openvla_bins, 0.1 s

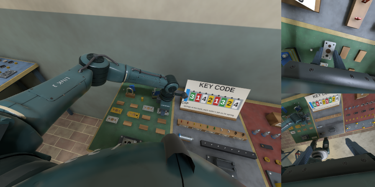R 312 -92 136, 0 67 74, 97 18 -16, 110. L 126 98 631, 1 67 74, -24 72 -65, 33. Base. Head 14 48. Camera 1410, 0 -67 -74

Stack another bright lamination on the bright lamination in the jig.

128 128 128 128 128 128 255 119 131 118 128 128 128 3 128 128 128 128 128
